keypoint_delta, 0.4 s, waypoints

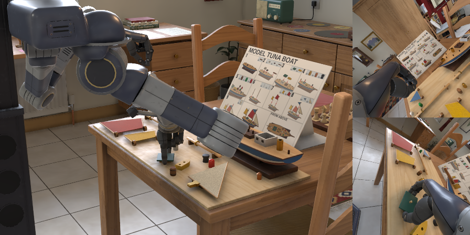R -37 626 1476, 0 100 0, 5 0 100, 54, tips 15 12 124, 24 81 125, 7 82 125, -10 40 66, -21 39 59. L -105 389 1719, 33 94 10, -90 34 -27, 0, tips 15 -42 124, 24 -50 125, 6 -50 125, -10 -41 60, -22 -41 55. Base. Camera 651, 0 32 95, 100 1 0

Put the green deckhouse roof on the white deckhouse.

R499499499502501520499500485t501519498i499490500m500492499r500500497l500500498 L500500500496501498504498501t500497499i500502500m500502500r500499499l500500500 B500500500
